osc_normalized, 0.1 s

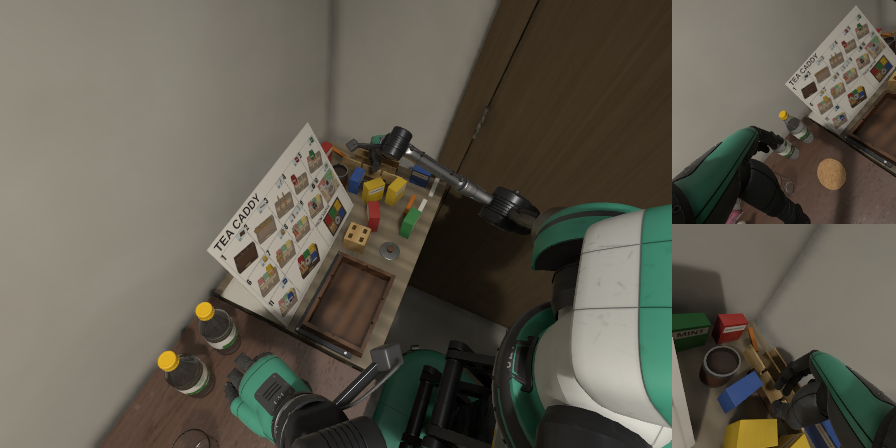R 525 -469 104, 3 -5 -100, 45 -89 6, 13, tips 15 33 125, 24 60 125, 6 60 125, -10 40 66, -21 39 60. L 429 204 311, 0 0 -100, -96 27 0, 96, tips 15 12 123, 21 -106 124, 4 -106 125, -13 -107 122, -28 -104 102. Base. Camera 346 254 848, 21 -53 -82, -90 -42 4

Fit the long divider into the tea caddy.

[0.020, -0.044, -0.011, -0.006, 0.004, -0.085, 0.74, 0.000, 0.000, 0.000, 0.000, 0.000, 0.000, 0.000, 0.000, 0.000, 0.000, 0.000, 0.000, 0.000, 0.000, 0.000, 0.000, 0.000, 0.000, 0.000, 0.000, 0.000, -1.00, 0.000, 0.000, 0.000, 0.000, 0.000, 0.000, 0.000, 0.000, 0.000, 0.000, 0.000, 0.000, 0.000, 0.000, 0.000, 0.000, 0.000, 0.000]
